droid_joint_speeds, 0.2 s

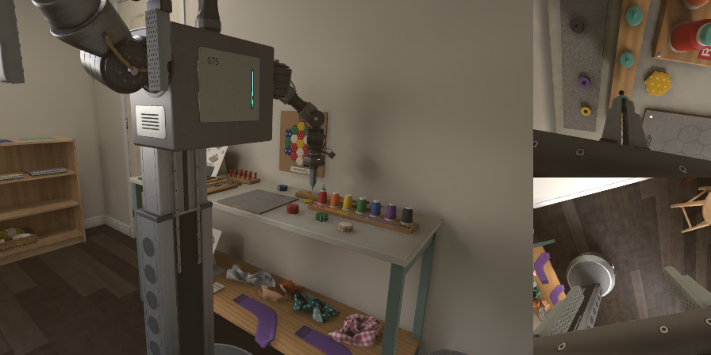R joints -18 134 22 108 -72 38 130, 426 -467 1250, 0 0 -100, 0 -100 0, 110. L joints 83 130 -122 103 -52 -3 55, -4 675 885, 0 0 -100, -9 -100 0, 4. Torso joints 819. Base. Camera 721 -604 1226, -60 77 -22, 79 62 2

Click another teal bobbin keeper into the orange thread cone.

[-0.01, 0.03, 0.02, 0.00, 0.00, 0.01, 0.02, 0.00, -0.16, -0.05, 0.45, 0.42, -0.32, -0.08, 0.53, 1.00, -0.004, 0.000, 0.000, 0.00]
